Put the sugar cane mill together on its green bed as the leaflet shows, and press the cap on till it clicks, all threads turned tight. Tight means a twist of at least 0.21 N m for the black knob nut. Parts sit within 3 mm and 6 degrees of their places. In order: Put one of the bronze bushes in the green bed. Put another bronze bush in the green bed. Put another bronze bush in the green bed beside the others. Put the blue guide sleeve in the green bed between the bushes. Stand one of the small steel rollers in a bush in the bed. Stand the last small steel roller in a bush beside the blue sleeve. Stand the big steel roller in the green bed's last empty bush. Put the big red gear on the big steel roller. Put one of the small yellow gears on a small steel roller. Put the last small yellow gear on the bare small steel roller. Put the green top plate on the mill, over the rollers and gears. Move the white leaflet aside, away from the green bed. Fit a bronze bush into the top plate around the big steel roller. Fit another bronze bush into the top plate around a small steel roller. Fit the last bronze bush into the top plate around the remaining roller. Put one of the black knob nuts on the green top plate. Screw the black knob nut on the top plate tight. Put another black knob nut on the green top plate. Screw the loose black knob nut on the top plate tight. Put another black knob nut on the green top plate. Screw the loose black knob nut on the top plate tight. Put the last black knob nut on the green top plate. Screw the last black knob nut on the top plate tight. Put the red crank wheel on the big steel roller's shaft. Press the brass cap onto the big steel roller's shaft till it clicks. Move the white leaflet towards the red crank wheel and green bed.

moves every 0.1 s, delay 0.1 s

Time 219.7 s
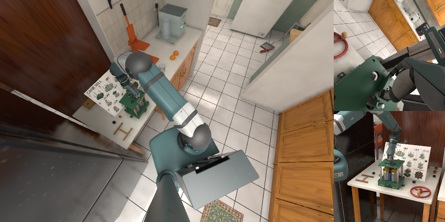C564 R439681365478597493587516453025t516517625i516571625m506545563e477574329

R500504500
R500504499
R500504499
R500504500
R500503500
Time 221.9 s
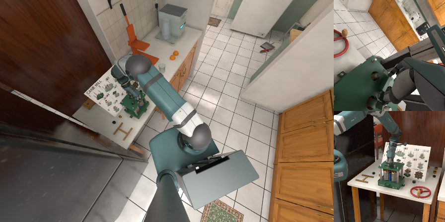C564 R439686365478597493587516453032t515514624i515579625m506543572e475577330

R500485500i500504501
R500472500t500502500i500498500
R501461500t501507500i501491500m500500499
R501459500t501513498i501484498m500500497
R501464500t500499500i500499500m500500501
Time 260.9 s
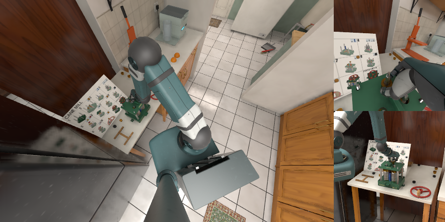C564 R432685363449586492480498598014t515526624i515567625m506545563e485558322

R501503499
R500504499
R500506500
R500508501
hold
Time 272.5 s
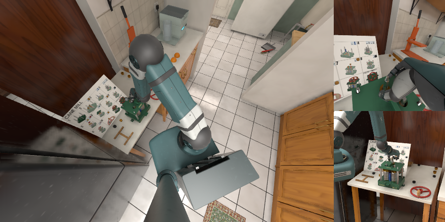C564 R432680363449586492480498598027t515518625i515576625m506543574e487555320

R480472523499496493500
R474494534500495491500
R476515541501495491500
R484528542502496493500
R491534540503497494500
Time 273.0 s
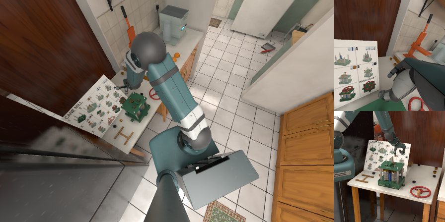C564 R422674378461592489473501596027t515517625i515576625m506543574e489553320

R494536538503497495500
R495537537503497495500
R495535535503497495500
R497530530503497496500
R498523523502498497500
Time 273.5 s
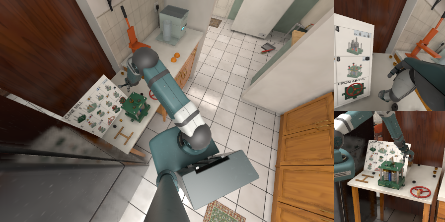C564 R418692396471595491468500595027t515517625i515576625m506543574e482572333

R500513513
hold
R501500502
hold
hold
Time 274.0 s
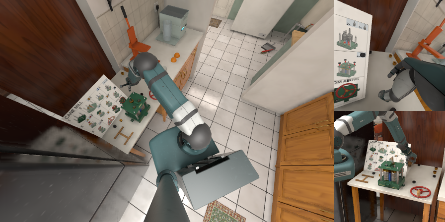C564 R418697401473596492467499594027t515517625i515576625m506543574e481580337

hold
B508500500
B523500500
B539500500
B551500500
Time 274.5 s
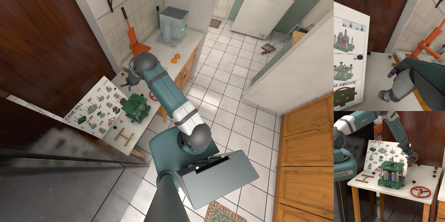C564 R418697402473596492467499594027t515517625i515576625m506543574e480580338

B557500500
B559500500
B554500499
B545500499
B531500500
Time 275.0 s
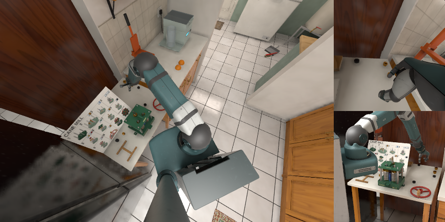C564 R418698401473596491467499594027t515517625i515576625m506543574e481580336

B515500500
hold
hold
hold
R500501501
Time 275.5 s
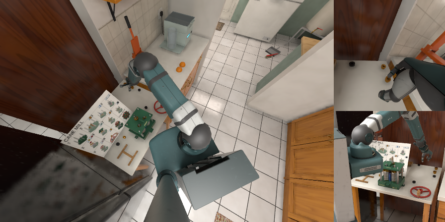C564 R418697402473596492467499594027t515517625i515576625m506543574e480580337

hold
hold
R498508509501499499500
R496518520501498497500
R493528532501497495500
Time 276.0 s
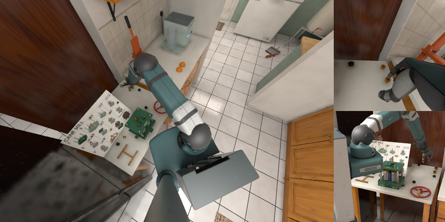C564 R417701405475597492465499594027t515517625i515576625m506543574e480585339

R492533538502496495500
R493534539503496495500
R494532536503496496500
R495526530503497497500
R496520523503497498500
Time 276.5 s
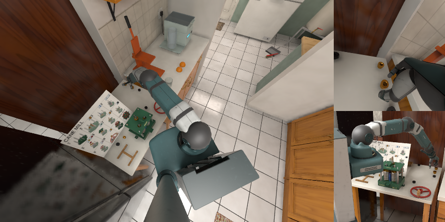C564 R414715422484598493459500591027t515517625i515576625m506543574e479608344

R498512515
R499507508
R500503504501500500500
hold
hold
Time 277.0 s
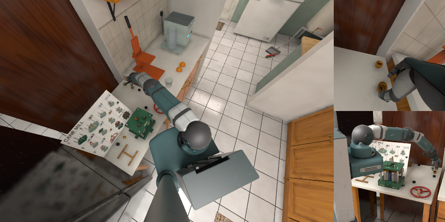C564 R413720427486599495457498590027t515517625i515576625m506543574e481624344

hold
hold
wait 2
R500506500
R500513500
R500516500
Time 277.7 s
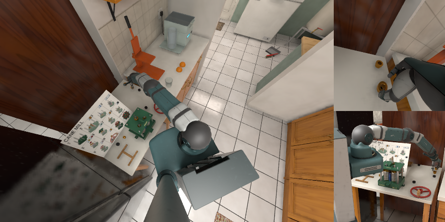C564 R413722428486599495457498590027t515517625i515576625m506543574e481625344

R501513500
R501509500
R501506500
R500503500
hold
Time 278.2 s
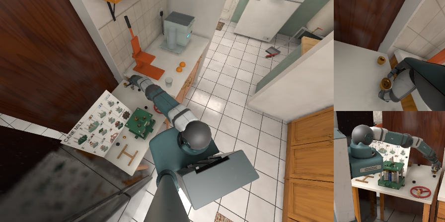C564 R413727427486599495457498590027t515517625i515576625m506543574e482635343

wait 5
Rt500506500i500495500
hold
Ri500495500
Rt500505500i500495500
Rt500505500i500495500
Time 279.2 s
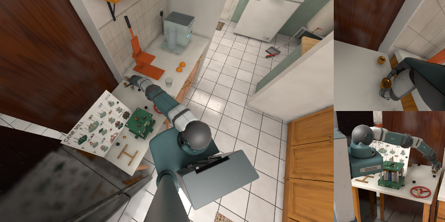C564 R413727427486599495457498590020t515523625i515572625m506543574e482635343

Ri500495500
Rt500501500i500499500
Rt501507498i501493498m500500499
Rt501513496i502487496m500500497
Rt501518495i502483495
Rm500500497
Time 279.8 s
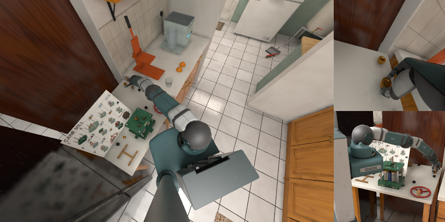C564 R413727427486599495457498590015t515526624i516568625m506543573e482635343

Rm500500497
R500493500t502516496m500500497
R501482498m500500497
R505475490500499500500
R512474477t502515496i502486496m500500497
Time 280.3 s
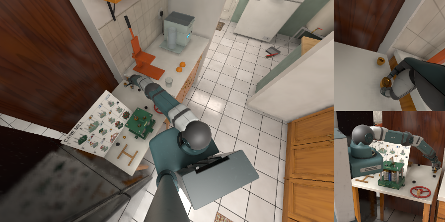C564 R413724427486599496457498590014t515526624i515567625m506544568e481629343

R517475467500499499500t502517496i502484496m500500497
R520476460499498499500m500500497
R522478456499498499500m500501497
R523479454499498499500t502516495
R523479454499498499500
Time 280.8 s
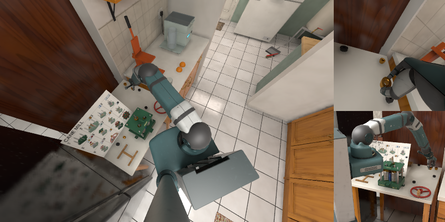C564 R422712411486599496455497589014t515527624i515568625m506544564e480595342

R522478454499497498500
R522477455499497498500
R522476456499497499500
R521475456499498499500
R521475455499497499500
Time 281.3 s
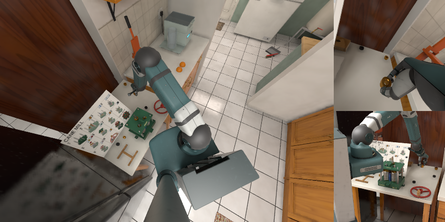C564 R434700388487599495451498587014t515527624i515568625m506545563e484572334

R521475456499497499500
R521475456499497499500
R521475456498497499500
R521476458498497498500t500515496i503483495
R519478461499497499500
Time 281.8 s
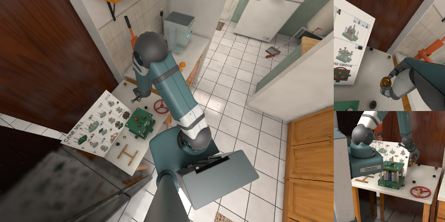C564 R445687365489599494447499585014t516527624i515568625m506545563e490553322

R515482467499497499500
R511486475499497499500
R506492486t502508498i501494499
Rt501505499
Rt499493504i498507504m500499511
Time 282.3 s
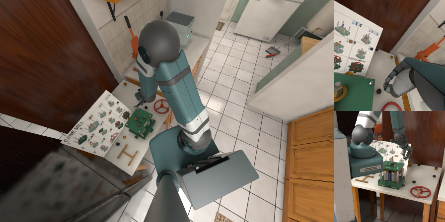C564 R453679350490599493443500583000t516541621i517553622m506545563e497543312

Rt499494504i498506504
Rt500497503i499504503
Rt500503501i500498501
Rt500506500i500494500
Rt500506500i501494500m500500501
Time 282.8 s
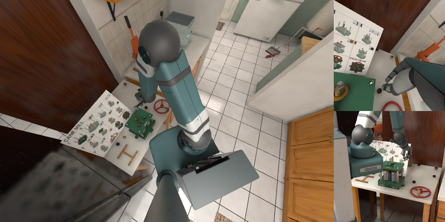C564 R453679350490599493443501582000t515537625i516558626m506543574e497543312

R501500501t500499500i500498500
R502501509501501500500t500483500i499516500
R503503520501502499500t500478500i499522500
R504505534502502498500t500480499i499520499
R505507545502503497500
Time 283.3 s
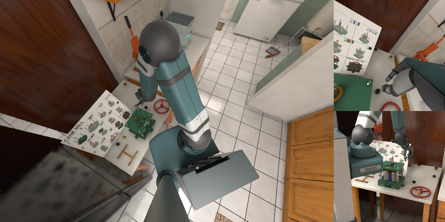C564 R453679356491599494445501583017t515525625i515570626m506543575e497545316

R507508551503503497500
R508508552503503496500
R508507549503502496500
R507506545502501497500
R506505537502501497500
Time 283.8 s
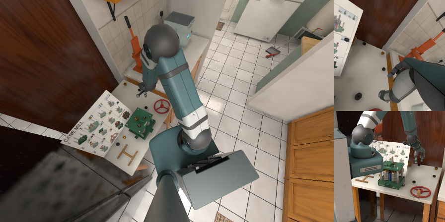C564 R456683378497600498448500586027t515517624i515576625m506543575e497551325

R505504529502501498500
R504502520
R503501512
hold
hold
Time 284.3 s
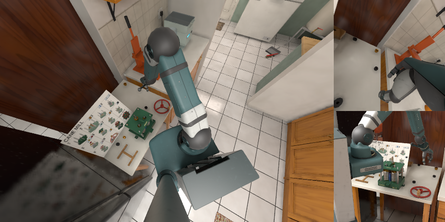C564 R458685392500600500449500586028t515517624i515576625m506543575e498556331

R501500500
hold
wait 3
R496502494497498498500
R492504486495496496500
R486506478492495494500
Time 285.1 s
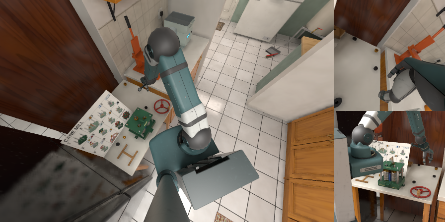C564 R458685391501600499449502586028t515517624i515576625m506543575e498556331

R483507473490494493500
R482507472489494493500
R484507474490494493500
R486505478492495495500
R489504483494496496500
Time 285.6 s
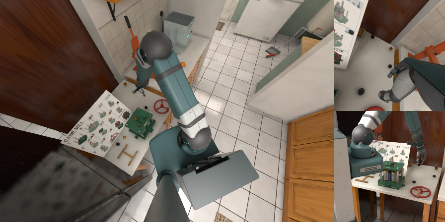C564 R451689378513598483441521578028t515517624i515576625m506543575e492557328

R493503489496498497500
R496502493
hold
R499500499500499500500
hold
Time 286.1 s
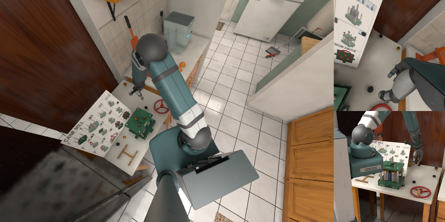C564 R448690372518596478440529574028t515517624i515576625m506543575e489558327

R500500500500500500500
hold
hold
hold
R496502496499494497500t500503500i500498500
R492505491498488494500t501508499i501492499m500500498
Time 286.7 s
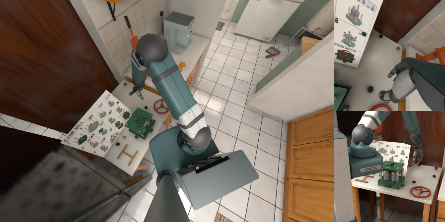C564 R447690372520595478438530572027t515517624i515576625m506543575e489559327

R487508486497481492500t500503500i500497500m500500499
R485510483497476490500t501509499i501492499m500500498
R485511482496473490500t500498501i500502501m500500501
R485512482496473490500
R485512481495473490500
